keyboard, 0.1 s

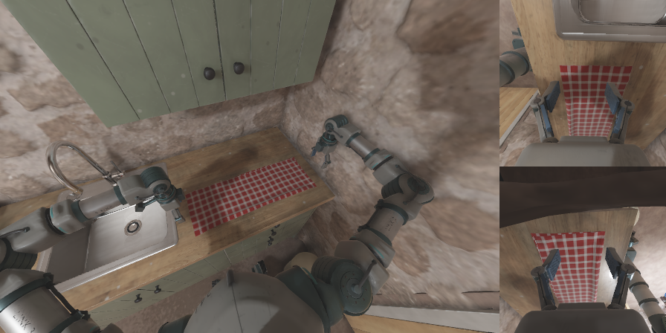R 342 636 538, -1 100 -1, 39 -1 -92, 77. L -280 633 274, 0 100 0, -39 0 92, 77. Base. Head -20 52. Camera 1685, 0 79 62, 100 0 0

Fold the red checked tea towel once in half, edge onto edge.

R> a1 r2 w4 x1 L> a2 r3 w4
